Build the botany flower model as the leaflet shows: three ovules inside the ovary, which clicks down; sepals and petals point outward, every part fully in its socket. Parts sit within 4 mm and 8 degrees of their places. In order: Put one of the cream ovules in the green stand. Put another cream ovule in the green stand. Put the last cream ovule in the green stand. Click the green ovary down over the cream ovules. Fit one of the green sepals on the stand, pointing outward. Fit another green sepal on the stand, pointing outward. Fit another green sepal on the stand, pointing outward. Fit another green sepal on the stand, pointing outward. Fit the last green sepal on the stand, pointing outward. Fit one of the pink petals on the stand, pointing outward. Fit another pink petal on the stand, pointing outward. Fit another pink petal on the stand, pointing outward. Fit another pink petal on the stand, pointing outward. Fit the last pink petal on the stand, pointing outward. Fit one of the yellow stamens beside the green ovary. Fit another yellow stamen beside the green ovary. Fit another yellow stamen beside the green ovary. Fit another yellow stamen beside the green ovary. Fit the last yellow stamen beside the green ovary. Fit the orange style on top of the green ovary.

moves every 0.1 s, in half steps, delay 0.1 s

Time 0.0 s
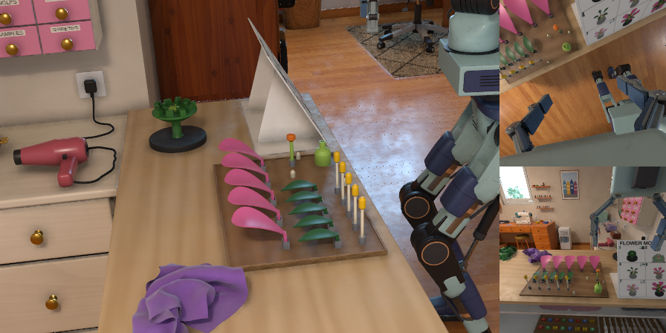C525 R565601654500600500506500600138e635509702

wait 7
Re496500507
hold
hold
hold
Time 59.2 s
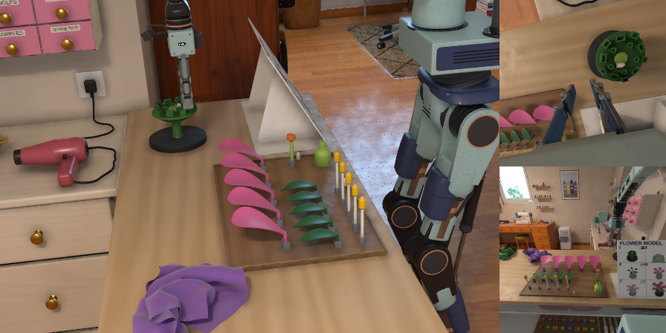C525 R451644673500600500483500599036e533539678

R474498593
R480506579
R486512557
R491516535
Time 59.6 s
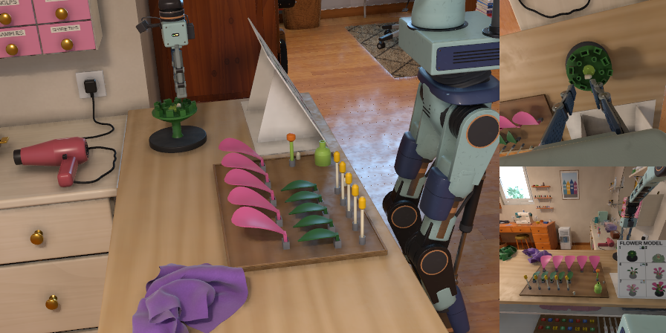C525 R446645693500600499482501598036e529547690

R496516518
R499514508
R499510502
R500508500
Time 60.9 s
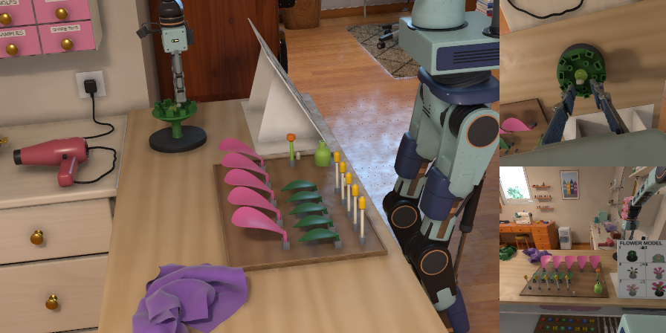C525 R445649696500600500482500598036e528550692

R497506501
R498506499
R500506500
R500506500
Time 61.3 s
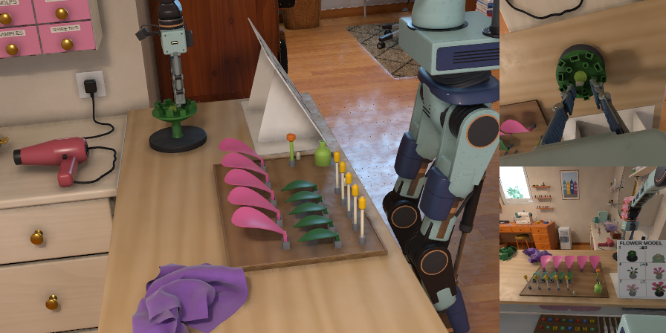C525 R445651696500600500482500598036e528551692

R500504500
R500504500
R500504500
R500504500
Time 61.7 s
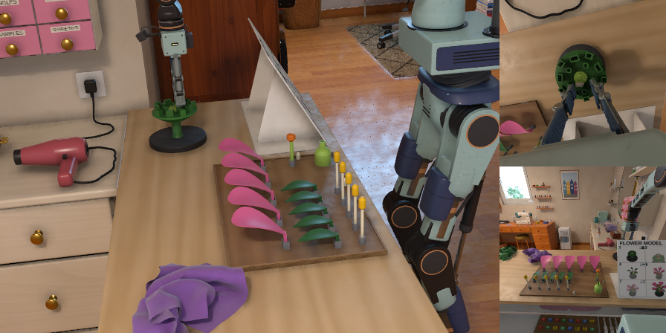C525 R445652696500600500482500598036e527552692

hold
R500502500
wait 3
R500500500501500498497
hold
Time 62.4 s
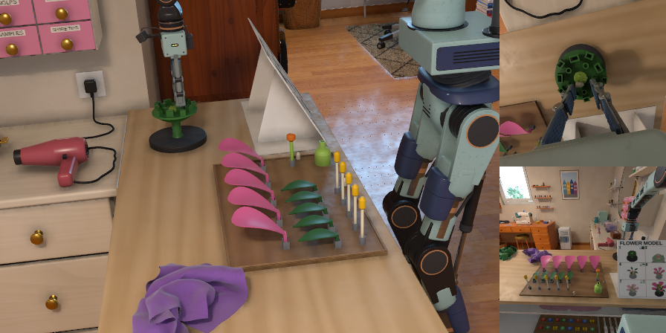C525 R445652696500600500482500598036e527552692

R500500500500500500495
hold
R500500500500500500497
hold
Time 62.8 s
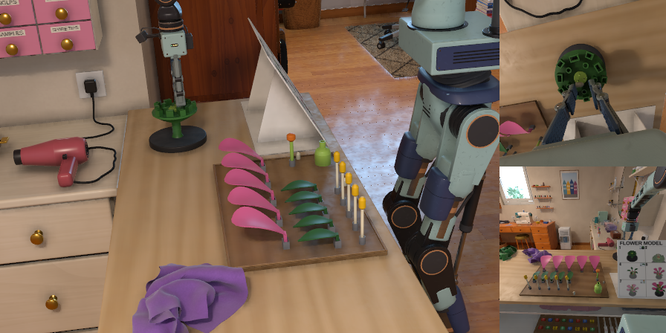C525 R445652696501600500482500598030e527553692

R500502500500500500497
hold
R500502500500500500497
hold
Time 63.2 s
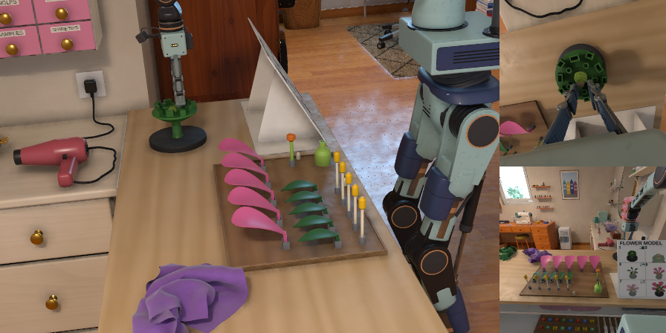C525 R445652696501600500482500598024e527553692

hold
hold
hold
hold
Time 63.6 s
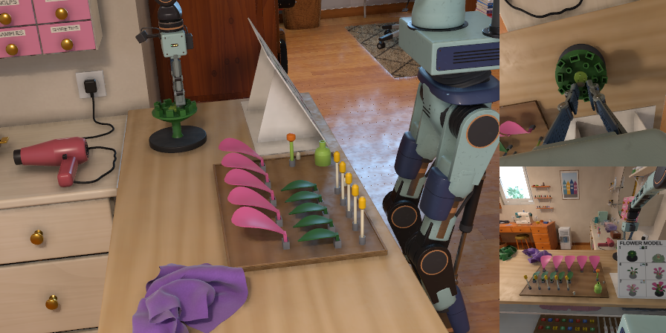C525 R445652696501600500482500598021e527553692

R499500502
R500500504
hold
R500502504
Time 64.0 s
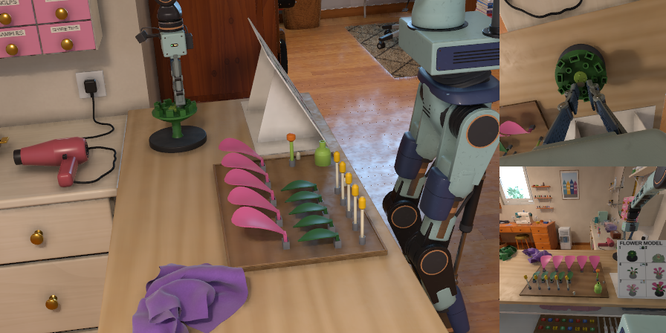C525 R445652696501600500482500598021e527553692

hold
R500502504
hold
hold
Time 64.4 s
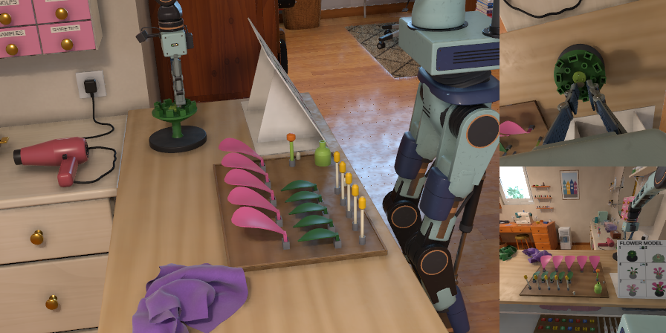C525 R445652697501600500482500598021e527553692

hold
hold
hold
R497502501
hold
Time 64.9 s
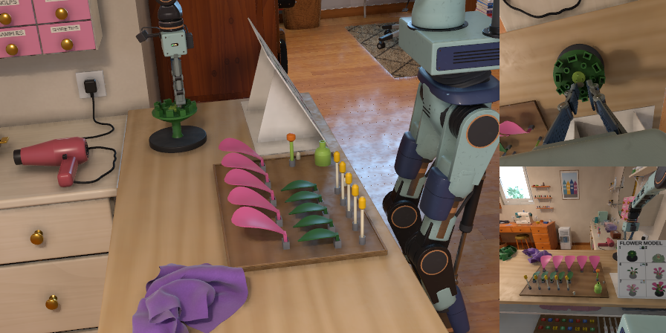C525 R445652697501600500482500598021e527553692

R497500501
R497500501
R497500501
R497500501
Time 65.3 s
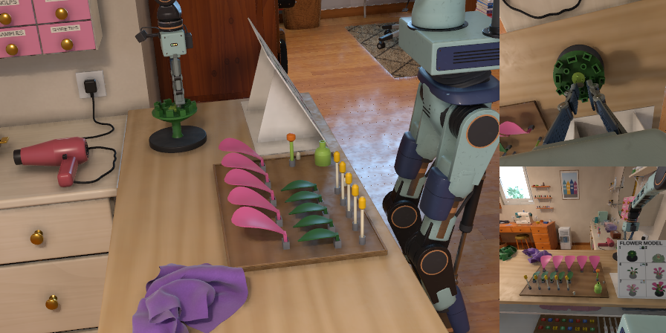C525 R444652697501600500482500598021e527554692

hold
R500498500
R501496498
R502494496
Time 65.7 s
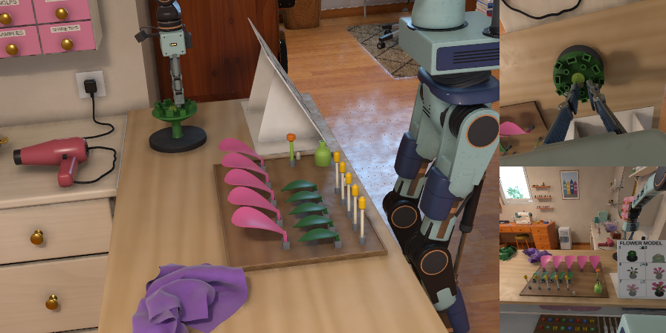C525 R444652697501600500482500598021e527554692

R503496493
R505498493
R504500495
hold
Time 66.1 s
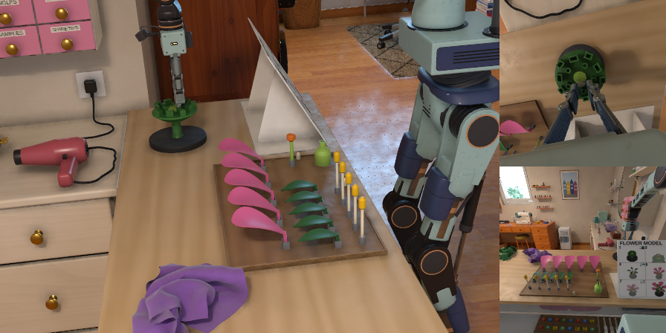C525 R445651696501600500482500598021e527552692

hold
hold
R501500498
R502500496
hold
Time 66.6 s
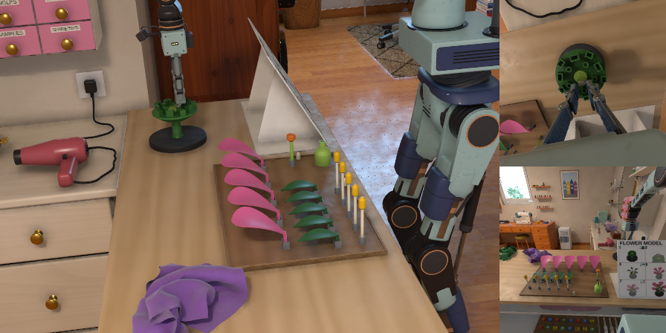C525 R445651696501600500482500598021e527552692

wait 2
R498500499
R498502499
hold
R500504500
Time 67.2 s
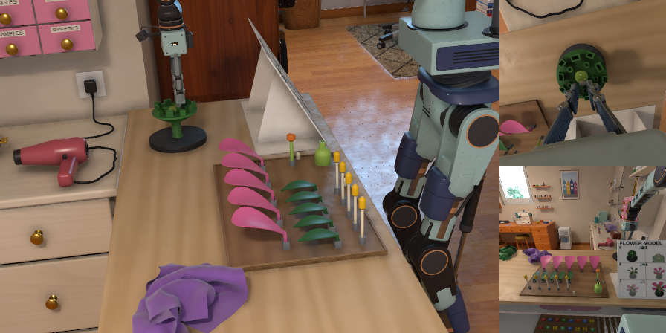C525 R445651695501600500482500598021e527552691

R500504500
R500506500
R500506500
R500506500
